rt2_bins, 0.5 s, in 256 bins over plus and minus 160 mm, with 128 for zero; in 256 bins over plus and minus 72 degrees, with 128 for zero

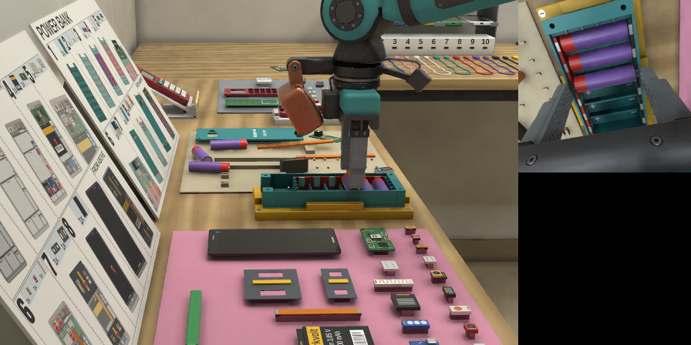R 671 -210 877, 0 0 -100, -23 97 0, 71. Camera 606 818 1208, 18 -93 -31, -98 -19 1

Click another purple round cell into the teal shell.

0 128 128 128 128 128 128 178
